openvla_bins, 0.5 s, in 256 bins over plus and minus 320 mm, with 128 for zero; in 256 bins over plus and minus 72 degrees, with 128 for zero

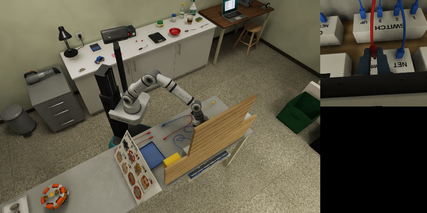R 322 196 1459, 30 89 34, 85 -41 32, 11. Base. Camera 1481, -1 -62 -78

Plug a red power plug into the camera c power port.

131 134 127 126 129 128 0 128 128 128
